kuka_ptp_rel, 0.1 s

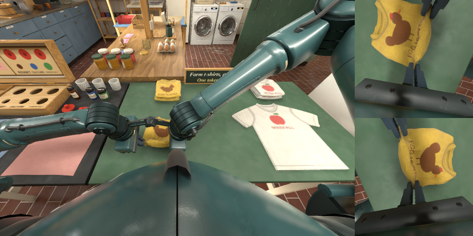R joints 113 9 -122 124 -105 51 29, 330 15 46, 22 17 -96, 97 0 22, 7. L joints 62 54 -77 139 60 -85 -7, 331 141 42, 22 -15 -96, -98 -2 -22, 5. Torso joints 353. Base. Head 0 50. Camera 106 0 456, 64 0 -77, 0 -100 0

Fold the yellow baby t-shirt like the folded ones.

R: PTP_REL {A1 1.49, A2 0.91, A3 1.24, A4 -0.10, A5 2.82, A6 0.74, A7 -2.18}
R: GRIP(4.9)
L: PTP_REL {A1 1.70, A2 -0.29, A3 1.51, A4 -0.11, A5 2.56, A6 -1.27, A7 -0.25}
L: GRIP(2.5)
